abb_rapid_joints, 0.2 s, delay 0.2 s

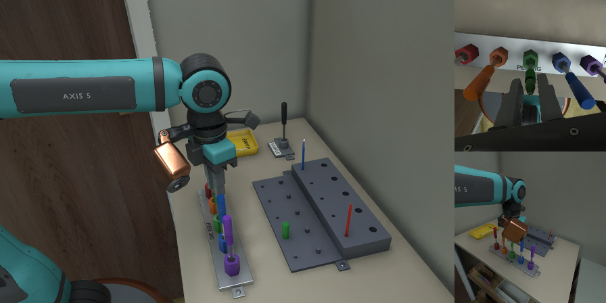R joints 0 -23 121 0 82 161, 423 1 132, 0 0 -100, 32 -95 0, 19. Camera 363 -569 597, 13 82 -56, 97 -21 -8
MoveAbsJ [0.0,-22.8,120.6,0.1,82.0,161.5], vmax, fine, tool0;
g_MoveTo 18.9;

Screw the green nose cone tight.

MoveAbsJ [0.0,-22.6,120.5,0.1,82.3,105.7], vmax, fine, tool0;
